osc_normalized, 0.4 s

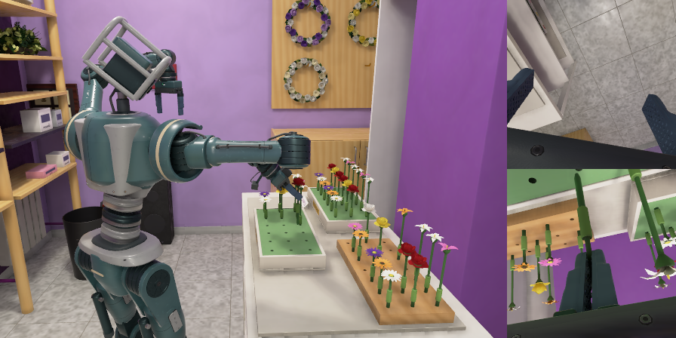R 410 -408 201, 41 -58 -70, 81 59 -1, 4. L 374 164 464, 0 0 -100, 0 100 0, 110. Base. Camera -700 -972 639, 80 54 -26, 56 -83 0

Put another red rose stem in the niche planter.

[0.154, 0.385, -0.046, -0.006, -0.009, 0.011, 1.00, 0.000, 0.000, 0.000, 0.000, 0.000, 0.000, -1.00, 0.000, 0.000, 0.000]
